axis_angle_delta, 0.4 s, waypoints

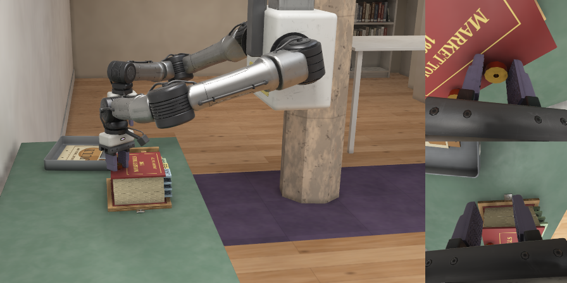R 483 -270 974, 0 0 -100, -100 -9 0, 42. L 520 -2 916, 0 0 -100, 81 59 0, 33. Base. Camera 607 1696 1519, -21 -93 -30, -98 21 2

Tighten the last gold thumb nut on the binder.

right position: 0.0 0.0 0.0
left position: 0.0 0.0 0.0; rotation: 0.00 0.00 1.00 49.4
base: 0.0 0.0 0.0
